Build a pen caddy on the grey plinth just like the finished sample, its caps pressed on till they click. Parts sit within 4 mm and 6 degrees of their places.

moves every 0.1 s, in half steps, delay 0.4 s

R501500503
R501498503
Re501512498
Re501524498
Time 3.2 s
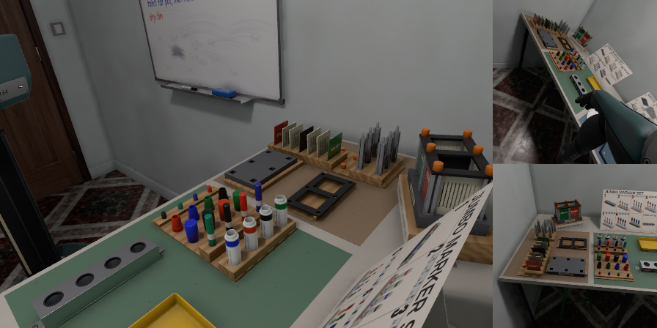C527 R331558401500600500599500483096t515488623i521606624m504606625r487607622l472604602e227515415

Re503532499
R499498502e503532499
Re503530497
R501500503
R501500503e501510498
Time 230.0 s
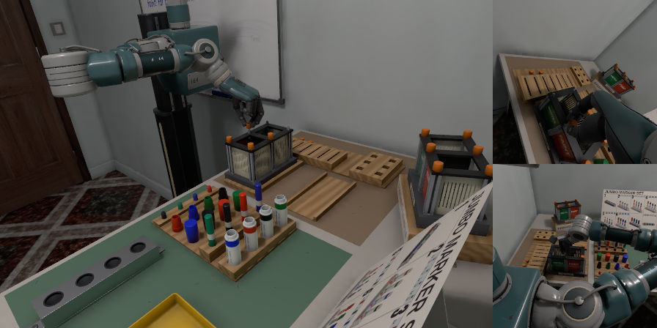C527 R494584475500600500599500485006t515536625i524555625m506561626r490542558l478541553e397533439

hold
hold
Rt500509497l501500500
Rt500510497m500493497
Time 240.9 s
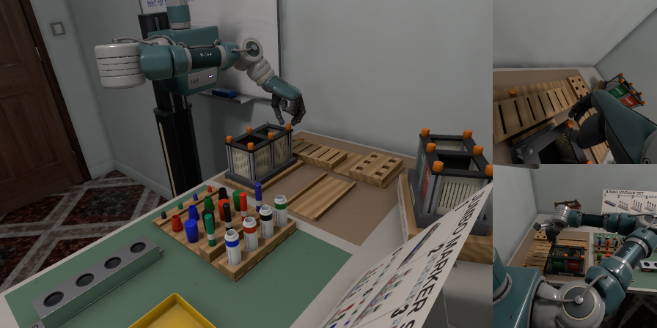C527 R523584475500600500599500485020t516529625i524564625m506564625r490542558l478541553e426530438

R531540595500518500500
R529544594501518498500r500500502
R528550590501518498500r500500502
R526560580500516500500l501499501
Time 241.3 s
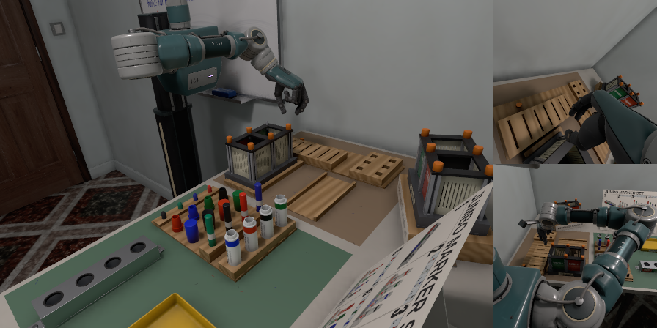C527 R526581485500600500598500478025t515527625i524566625m506567625r490540563l478540557e436526440

R518576560500512500500e570540541
R511584538e542546524
R504576517500502500500e521544512
R500556506
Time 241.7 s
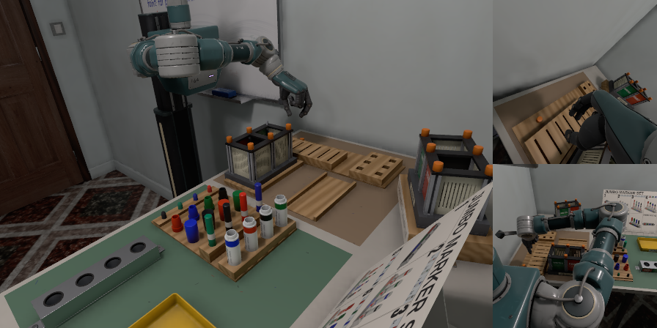C527 R533591506500600500593500464025t515527625i524567625m506567625r490540565l478540559e457530448

R499530502
hold
hold
hold
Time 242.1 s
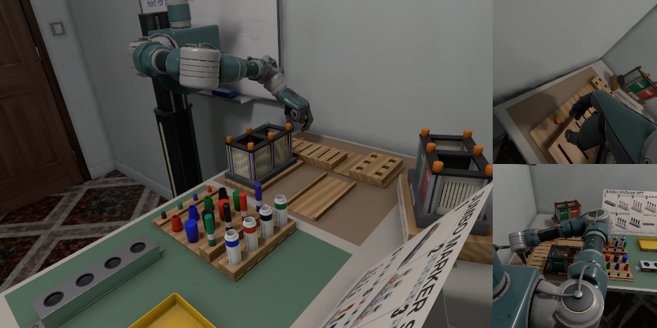C527 R535607513499600500592501461025t515527625i524567625m506567625r490540566l479539559e467538455

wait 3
R512506513
R526516522
R525526520
R511530511
R500530504
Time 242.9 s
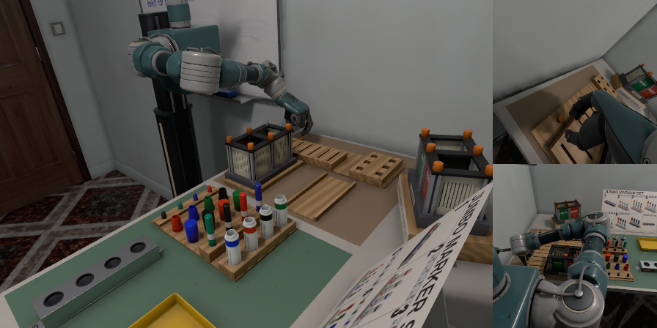C527 R535609513500600500592500461025t515527625i524567625m506567625r490540566l479539559e467541455

R499526502
R499516502e503506503
R499506502
hold
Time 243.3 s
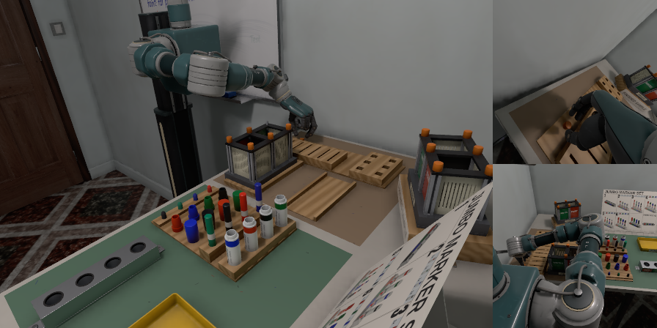C527 R539614516499600500592501461025t515527625i524567625m506567625r490540566l479539559e471545458

hold
Rt500504500i500498500m500498500
Rt500506500i500495500m500495500
hold
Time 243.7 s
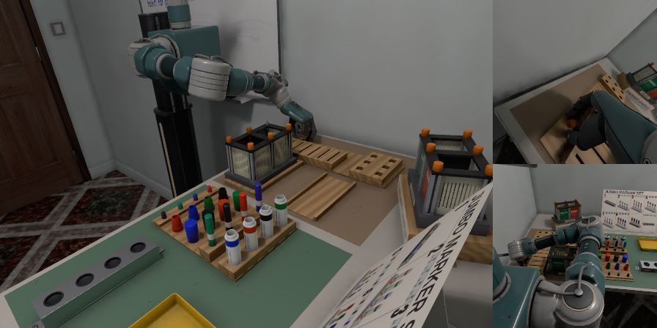C527 R539618516499600500592500461025t515527625i524567625m506567625r490540566l479539559e472546459

R499500502t500505500i500495500m500495500
Rt500505500i500495500m500495500
Rt500505500i500495500m500495500
Rt500501500i500495500m500498500
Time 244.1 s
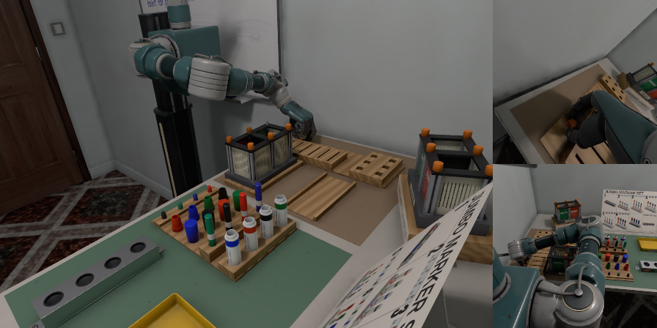C527 R539618516500600500592500461020t515530625i524565625m506565625r490540566l479539559e472546458

Rt500504498i499499499m500499499
Rt501509497i499498499m500497498r500500498l500500498
Rt501510497r500500497
R499496502i499496499l501500497
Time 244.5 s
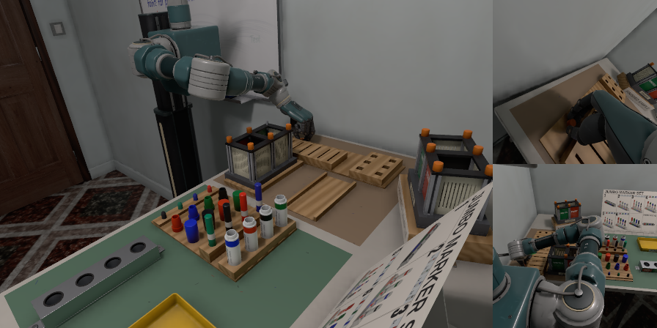C527 R539618516500600500592500461009t515534625i524559626m506559626r490540566l479539559e472546458

R499482502t501507498m500496498r500500497
R501462503r500500497l501501497
R499444502r500500497
R499430502
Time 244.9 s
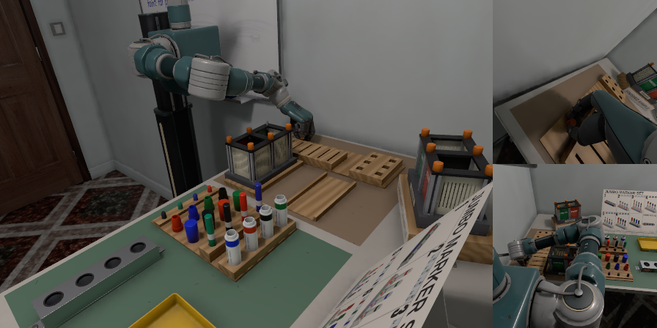C527 R539618516500600500592500461008t515536624i524559626m506559625r490540564l479539558e472546458

R497414501t500507498r500501497l500500498e490444492
R493404497e485438490
R475406482500494500500e460442475
R455418466500490500500r499501499l500501499e437452462
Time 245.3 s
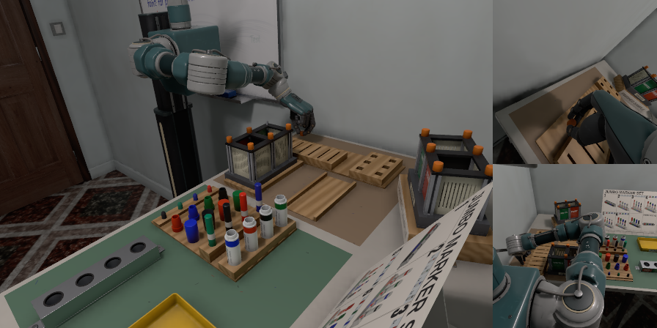C527 R539609515500600500592500461008t515536624i524559626m507559625r491540560l479540554e471543458

R438440449500486500500e413466448
R426458440500482500500e394478446
R421468436499480502500r500501499l500501499
R421472438499480502500
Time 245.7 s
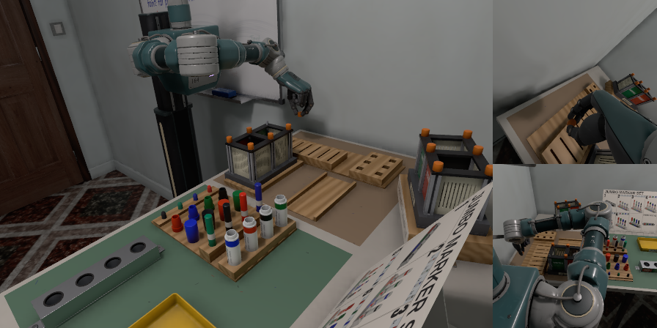C527 R536591513500600500593500463008t515536624i524559626m507559625r491541558l479540553e467531455

R422478439500482500500
R429486444500484500500
R452510463499488502500
R477528483
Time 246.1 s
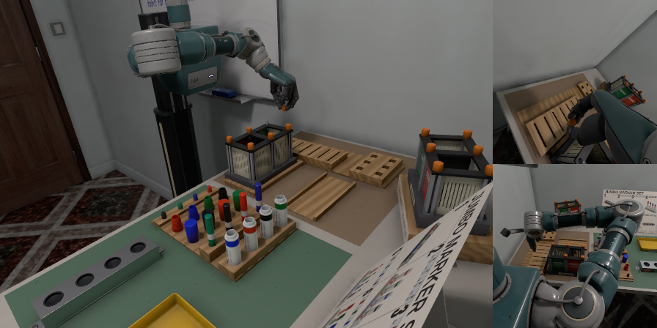C527 R521582500500600500597500475008t515536624i524559626m507559625r490542557l478541552e446526444

R494528498499498502500
hold
hold
hold
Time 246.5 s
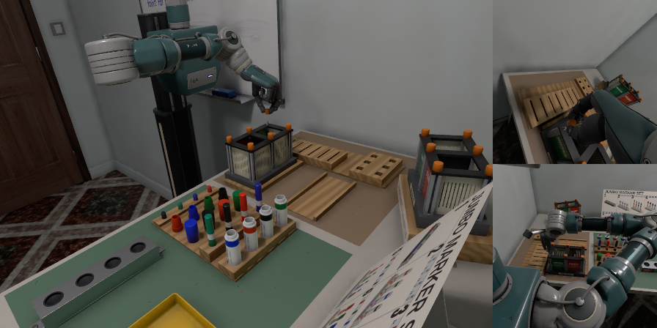C527 R508581490500600500599500485008t515536624i524559626m507559625r490542557l478542551e423528438

hold
hold
hold
R499502502503500499500
R499506502503500497500e487502500
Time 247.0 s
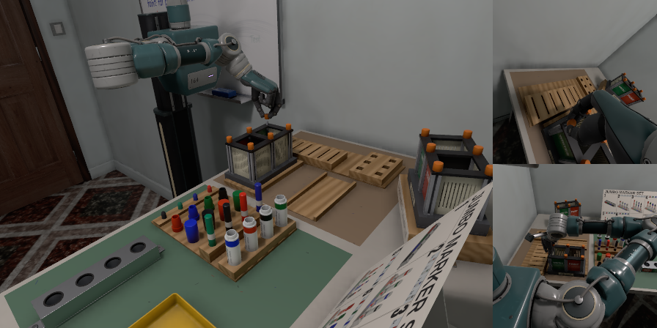C527 R508584489500600500599500485008t515536624i524559626m507559625r490542557l478542551e422530437

R497512501503500497500
R499514504
R499518502503500499500
R501516503
R499510502
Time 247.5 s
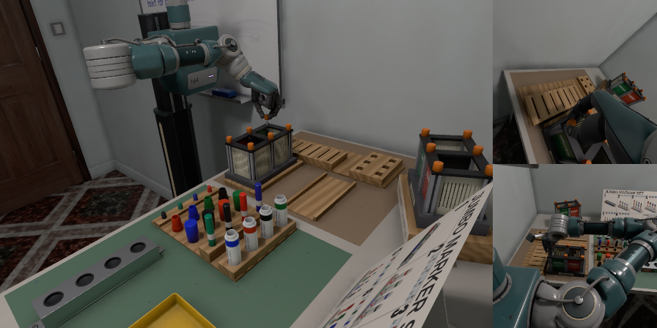C527 R508584489501600502599499485008t515536624i524559626m507559625r490542557l478542551e421530437

hold
hold
hold
R501500503t499507498m499497499
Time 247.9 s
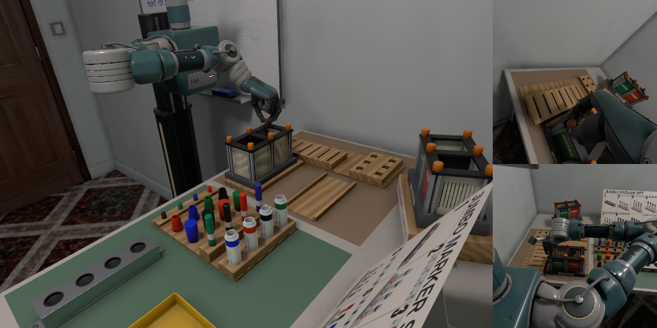C527 R508588489502600503599499485008t515536624i524559626m507559625r490542557l478542551e420533437

hold
hold
hold
hold
Rt500503499i500498499m500498499
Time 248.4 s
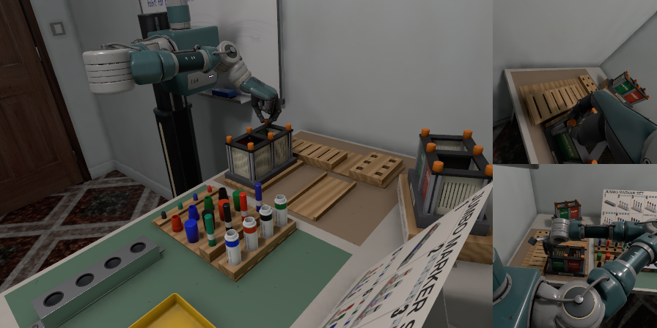C527 R508588489502600503599499485008t515536624i524559626m507559625r490542557l478542551e420533437

R499498504t501500500i500500501m500499500
Rt500499500i500501500m500501500
R501496503t500499500i500502500m500502500
R501496503t500498500i500503500m500503500
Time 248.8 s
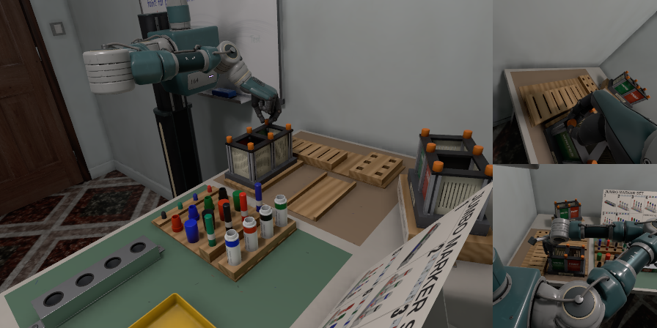C527 R508588489502600503599499485008t514536624i524559626m506559625r490542557l478542551e420533437

R501492503t500497500i500503500m500503500
R499486504t500494500i500506500m500506500r500499502l500499501
R499478504m500504500r500498506l501497503
R499476504l501498505
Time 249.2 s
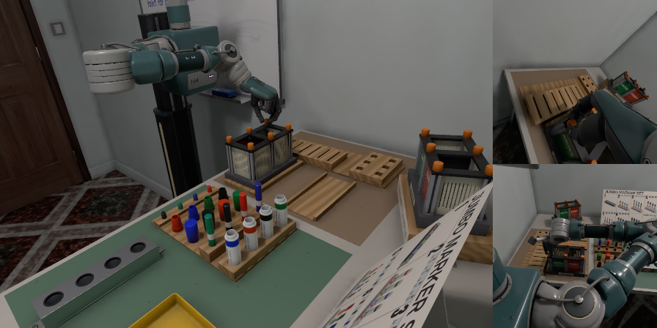C527 R508588489502600503599499485012t514534624i524560626m506561625r490542557l478542551e420533437

R501478503t501498500l500499503
R501486503m501500500r500500502l500500502
Rr500500502l500499502
Rr500500502l501499502
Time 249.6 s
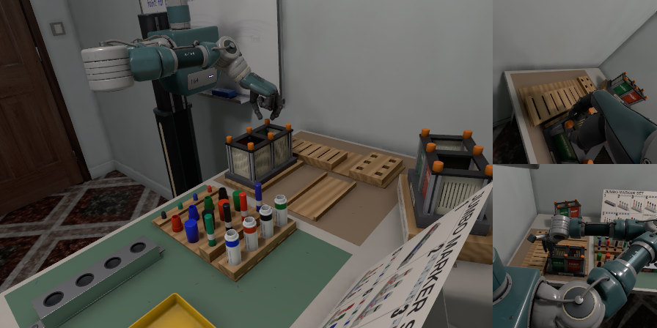C527 R508584489502600503599499485023t514528624i524566626m506566625r490540561l479539554e420531437

Rr500500502
Rr500500502l500500501
Rt515506500i501513501m500506502r500500502
Rt539523492i502536497m500529505r500499515l500500505
Rt548542477i503562482m499560496r496524547l497507530
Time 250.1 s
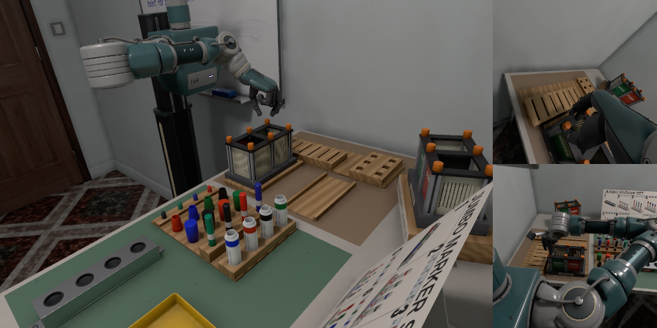C527 R508582489502600503599499485024t515527624i524567626m507566625r490540565l479538558e420530437

Rt534555462i502558474m498571479r492576547l488543545
Rt502556456i500535477m498548478r493597517l476575525
Rt492535470i500514486r496578482l484570498
Rt490516487i499500499m499509492r500527486l497541482
Rt496503499i499480513m499497503r501505496l501510492
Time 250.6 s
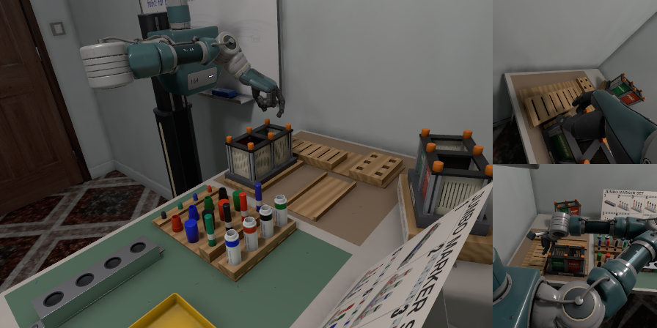C527 R508582489502600503599499485039t554548617i526606623m507599630r490541588l482539569e420530437

Rt499490511i497432513m500449520r502473516l502497503
Rt493478521i495408479m501402499r505422509l507457515
Rt482469523i495432447m501407456r507403468l516424493
Rt477477515m500448442r505433443l516431460
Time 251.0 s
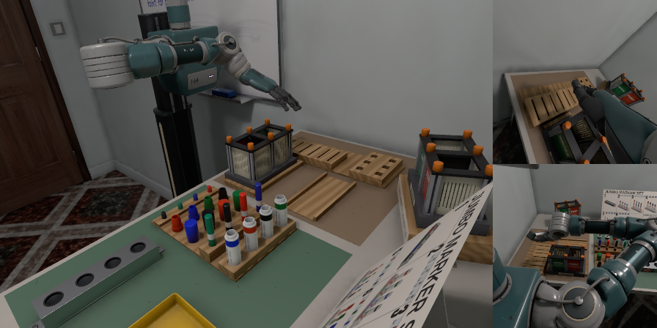C527 R508582489502600503599499485027t561601574i526639603m505648607r482640603l459616592e420530437

Rt484487506r502479450l516468455
Rt493494502i500500494m500499489l504496472
Rt498495501i500501496m500500494r500501494l501500493
R499500502500498500500m500501495r500500498l500500498
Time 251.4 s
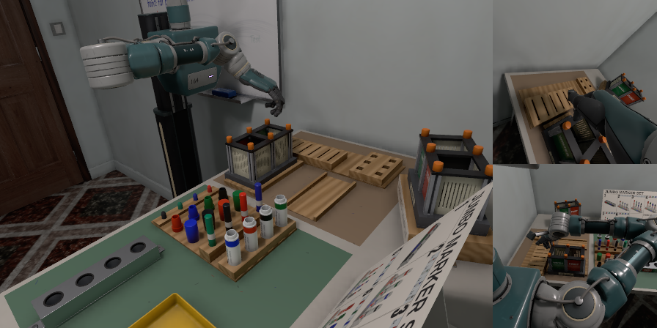C527 R508582489502600503599499485000t551581595i521543588m505552605r488558610l462568603e420530437

R494506504502490501500r500501498l500500498
R486512508504482501500
R481518512506472502500
R478524513506468500500l500501499
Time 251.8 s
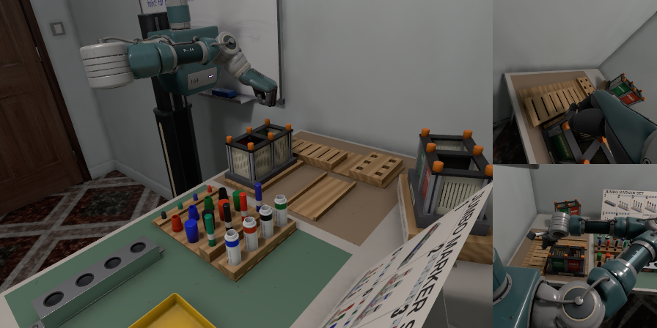C527 R508582489502600503599499485000t535568602i520541565m505539568r490537560l478537557e420530437

R481534512506472500500
R486542510504482501500e483516500
R493540506502492501500e490514498
R499528504
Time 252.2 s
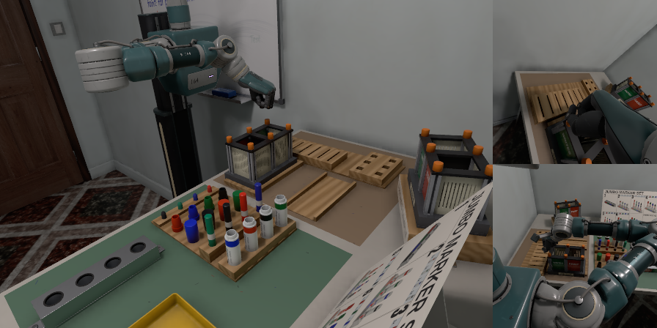C527 R506584490501600505600500494000t535565602i520542563m505540564r490538558l478537555e416532437

R499516502
hold
hold
hold
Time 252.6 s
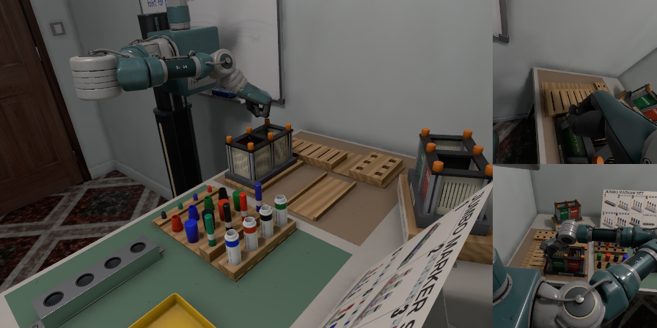C527 R502591492499600508599500511000t535565602i520542563m505540564r490538558l478538554e412536437

R499512504
R497518503
R495524502
R495528502m500501501
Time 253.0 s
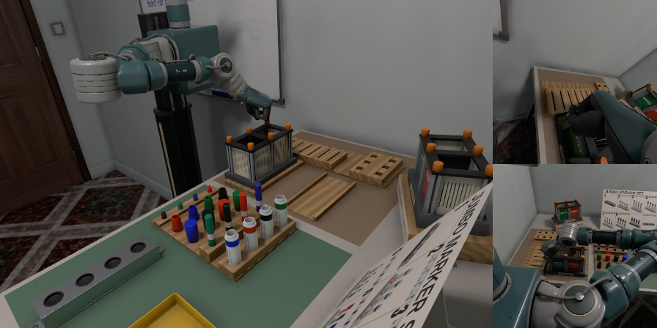C527 R503593492500600508599499511000t535565602i520542563m505540564r490538558l478538554e412537437

hold
R495528502502500507500
Rm500501502
hold
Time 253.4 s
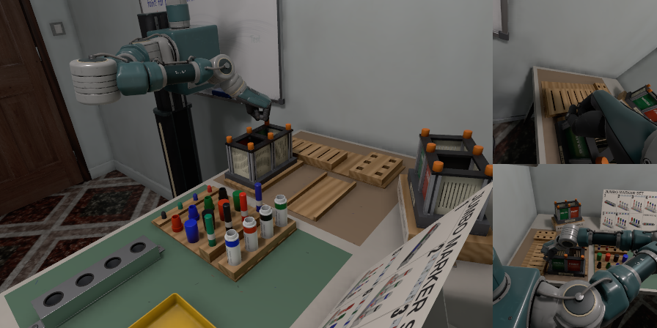C527 R503594492502600508599497512000t535565602i520542563m505540563r490538558l478538554e411538437

R495522502m500502503
R495502502
R499480497
R519464484
R540458468m500499500
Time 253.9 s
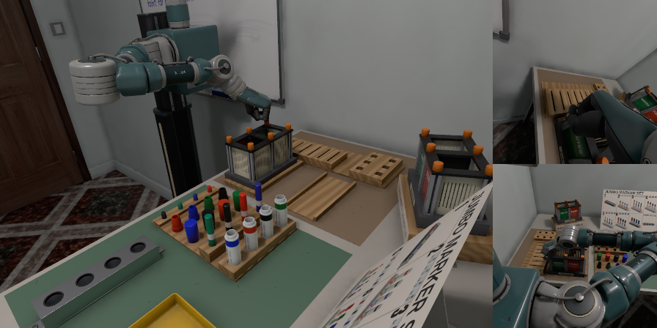C527 R503594492503600508599497512000t535565602i520542563m505540563r490538558l478538554e411538437

R559474450m500499499
R569492440m500499498e536496501
R556516453e528500500
R531530473e515510499
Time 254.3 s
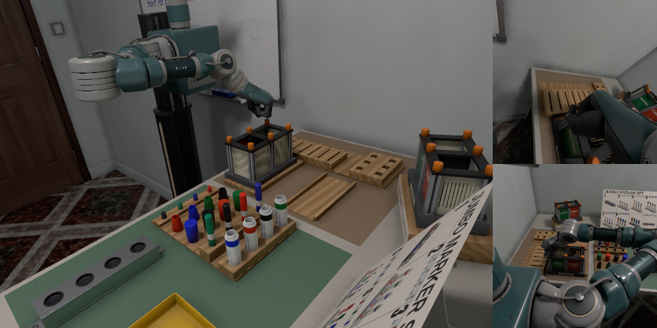C527 R505589489499600509599500512000t535565602i520542563m505542566r490538558l478538554e411536437

R512532492
R503526499
R499516504
hold
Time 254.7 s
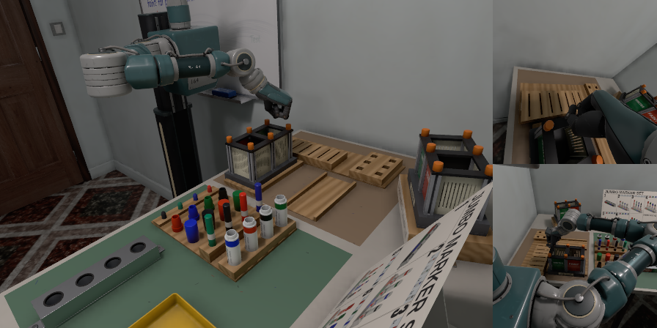C527 R517590478499600509599500512000t535565602i520542563m505540564r490538558l478538554e418534437

R499506504
Rm500500501
R499508504
R497512503
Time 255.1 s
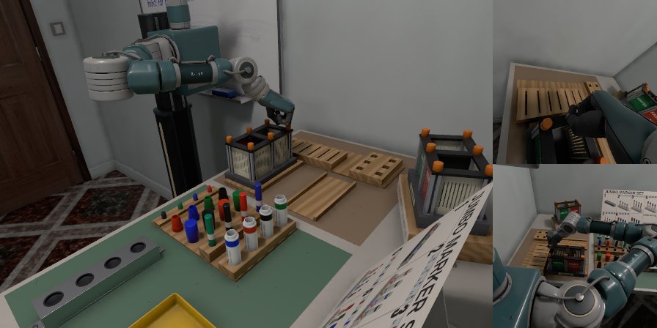C527 R517594478499600509599500512000t535565602i520542563m505540563r490538558l478538554e419537437

R497518503
R495524502
R495530502m501501501
hold
hold
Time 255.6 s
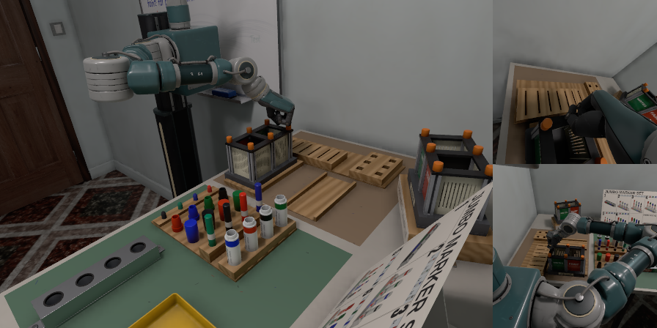C527 R518594478500600508599499512000t535565602i520542563m505540564r490538558l478538554e419537437

R492504504
R489480500m500501502
R478464483
R464456465m499500500
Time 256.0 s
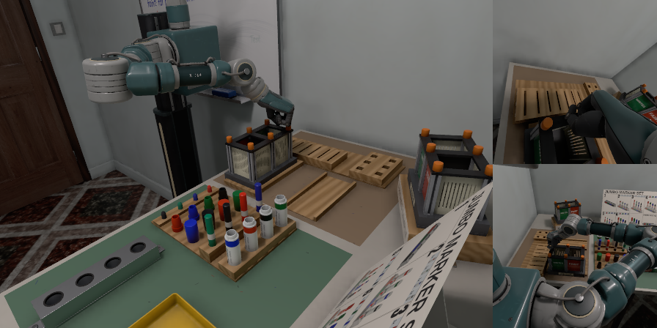C527 R518594477502600508599497512000t535565602i520542563m506540563r490538558l478538554e418538437

R443472447
R438492438m500499499e416500507
R451516449
R473532471
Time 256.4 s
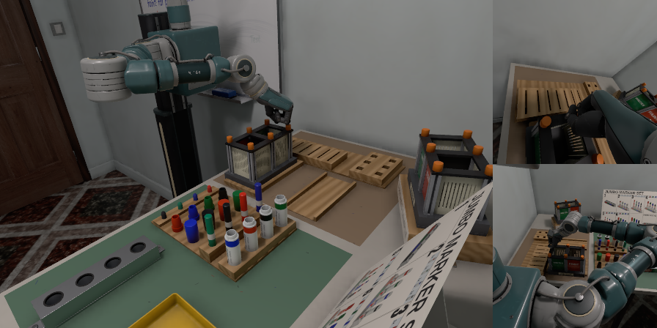C527 R517592477500600509599499512000t535565602i520542563m506541565r490538558l478538554e416536437

R489536489
R498528499
R499514504
R499506504
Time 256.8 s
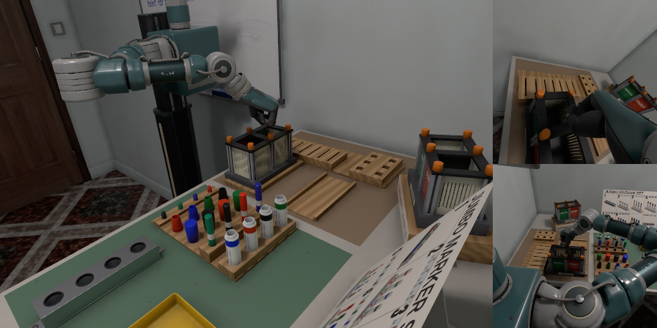C527 R504588464500600509599499511000t535565602i520542563m506540564r490538558l478538554e401536438

hold
Rm500501500
hold
R497512503
